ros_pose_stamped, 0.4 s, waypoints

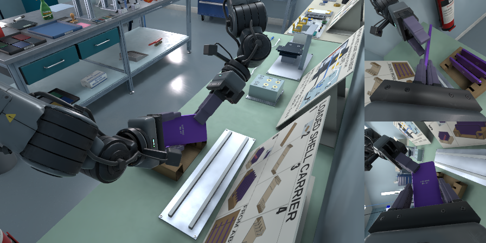R 473 -122 209, 4 91 -41, 33 -40 -86, 67. L 501 -56 217, -26 -79 -56, -63 58 -52, 7. Base. Camera 732 -474 586, -44 65 -62, 84 54 -3
right_pose: {position: {x: 0.4733, y: -0.1223, z: 0.2089}, orientation: {x: -0.829, y: -0.129, z: -0.108, w: 0.533}}
right_gripper: {position: 0.0672}
left_pose: {position: {x: 0.5013, y: -0.0556, z: 0.2173}, orientation: {x: 0.252, y: -0.846, z: 0.385, w: 0.269}}
left_gripper: {position: 0.0066}
base: {forward: 0.0000, left: 0.0000, turn_left: 0.000}

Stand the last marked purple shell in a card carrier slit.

right_pose: {position: {x: 0.4734, y: -0.1225, z: 0.2091}, orientation: {x: -0.829, y: -0.129, z: -0.109, w: 0.533}}
right_gripper: {position: 0.0882}
left_pose: {position: {x: 0.5011, y: -0.0554, z: 0.2170}, orientation: {x: 0.252, y: -0.846, z: 0.384, w: 0.268}}
left_gripper: {position: 0.0003}
base: {forward: -0.0001, left: -0.0001, turn_left: 0.000}
